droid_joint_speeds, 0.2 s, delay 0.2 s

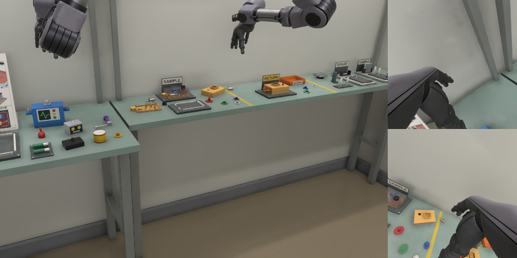R joints -31 41 125 10 -58 43, 349 -407 254, 0 1 -100, 98 -22 0, 96, tips 15 -12 123, 26 105 124, 5 106 125, -16 106 122, -40 102 103. L joints -9 29 118 21 -69 14, 439 380 272, 0 0 -100, -100 0 0, 96, tips 15 12 123, 26 -105 124, 5 -106 125, -16 -106 122, -40 -102 103. Torso joints 679. Base. Camera -1031 495 587, 81 -41 -41, -43 -90 3

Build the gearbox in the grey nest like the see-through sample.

[0.19, -0.42, -0.21, -0.44, -0.23, 0.32, 0.00, 0.000, 0.000, 0.000, 0.000, 0.000, 0.000, 0.000, 0.000, 0.000, 0.000, 0.000, 0.000, 0.000, 0.000, 0.000, 0.00, -0.01, 0.00, -0.01, 0.00, 0.00, 0.00, 0.000, 0.000, 0.000, 0.000, 0.000, 0.000, 0.000, 0.000, 0.000, 0.000, 0.000, 0.000, 0.000, 0.000, 0.000, 0.000, 0.000, 0.000, 0.00]
